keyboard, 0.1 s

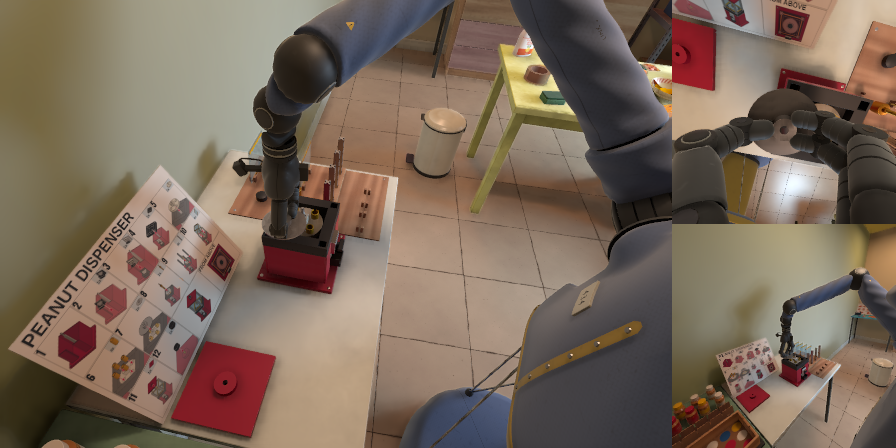R -79 584 534, -1 100 0, 3 0 100, 18, tips 0 -23 158, 15 17 160, -15 18 160. Base. Camera 788, 4 74 67, 100 -5 0

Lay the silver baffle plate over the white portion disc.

> d8 r2 w16 x15
